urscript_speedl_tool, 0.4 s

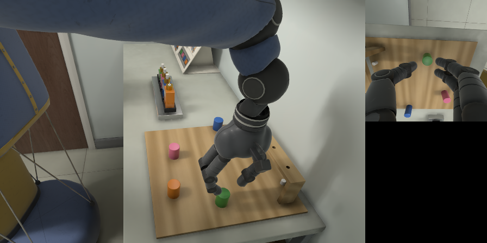R 131 436 339, -2 100 2, -98 -2 -18, 43, tips 0 -33 176, 15 31 178, -15 32 178. Base. Camera 531, 3 62 78, 100 -5 0

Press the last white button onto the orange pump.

speedl(in_tool([-0.028, -0.048, -0.026, 0.40, 0.30, -0.54]), a=5)
rq_move(219)
set_thumb([0.000, 0.025, -0.002])
set_index([0.000, -0.021, -0.002])
set_middle([0.000, -0.021, -0.002])
set_base([0.000, 0.000, 0.000])
